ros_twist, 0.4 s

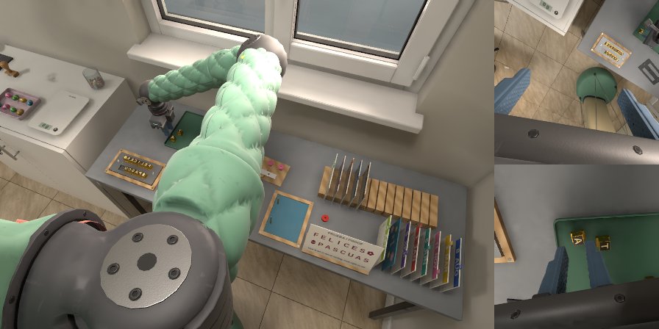R 765 72 836, 0 0 -100, 99 -16 0, 23. L 678 425 1415, 0 0 -100, 0 -100 0, 110. Base. Camera 46 -337 1783, 51 7 -85, 7 -100 -4

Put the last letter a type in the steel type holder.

right_twist: {linear: {x: 0.001, y: -0.002, z: -0.004}, angular: {x: 0.00, y: 0.00, z: 0.00}}
right_gripper: {position: 0.023}
left_twist: {linear: {x: 0.000, y: 0.001, z: 0.000}, angular: {x: 0.00, y: 0.00, z: 0.00}}
left_gripper: {position: 0.110}
cmd_vel: {linear: {x: 0.000, y: 0.000}, angular: {z: 0.000}}
